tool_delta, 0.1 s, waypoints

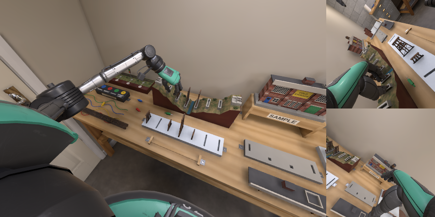R 435 169 145, 0 100 0, 41 0 91, 96, tips 15 -12 123, 21 106 124, 4 106 125, -13 107 122, -28 104 102. L 43 402 496, 11 96 25, -91 0 41, 17, tips 15 -31 124, 24 -63 125, 6 -63 125, -10 -41 61, -22 -41 55. Base. Head 24 46. Camera 1437, -1 73 68, 100 1 0

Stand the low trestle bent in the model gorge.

R500500500500500500500 L544523500501501500501t500501500i500500499m500500500r500502504l501502503 B500500500 E497500
